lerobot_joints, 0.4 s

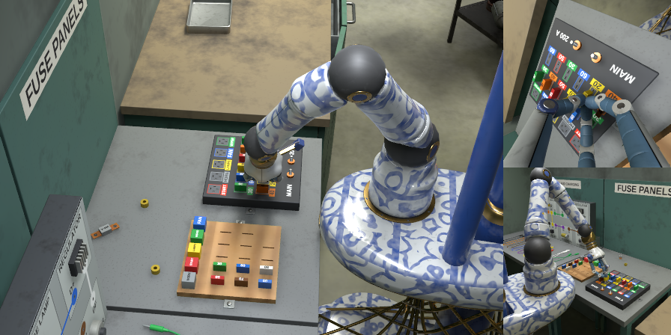R joints -60 35 -52 136 -13 26 -71, 379 -54 70, 5 -53 -84, -9 84 -54, 0, tips 0 -10 145, 4 2 142, -5 2 141. Torso joints 517. Base. Camera 181 1155 1212, 14 -72 -68, -98 -20 1
{"j1.pos": -60.2, "j2.pos": 34.6, "j3.pos": -51.6, "j4.pos": 136.0, "j5.pos": -12.9, "j6.pos": 25.9, "j7.pos": -70.9, "grip.pos": 0, "thumb_x.pos": 0.0, "thumb_y.pos": -10.4, "thumb_z.pos": 145.3, "index_x.pos": 4.1, "index_y.pos": 2.2, "index_z.pos": 141.9, "middle_x.pos": -5.1, "middle_y.pos": 1.9, "middle_z.pos": 141.2, "t1.pos": 517.4, "forward.pos": 0.0, "left.pos": 0.0, "turn_left.pos": 0.0}

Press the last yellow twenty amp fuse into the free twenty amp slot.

{"j1.pos": -59.6, "j2.pos": 35.2, "j3.pos": -51.1, "j4.pos": 136.1, "j5.pos": -12.8, "j6.pos": 25.1, "j7.pos": -70.9, "grip.pos": 29, "thumb_x.pos": 0.0, "thumb_y.pos": 22.4, "thumb_z.pos": 118.4, "index_x.pos": -28.8, "index_y.pos": -16.2, "index_z.pos": 106.7, "middle_x.pos": 26.8, "middle_y.pos": -15.4, "middle_z.pos": 108.2, "t1.pos": 517.4, "forward.pos": 0.0, "left.pos": -0.1, "turn_left.pos": 0.0}
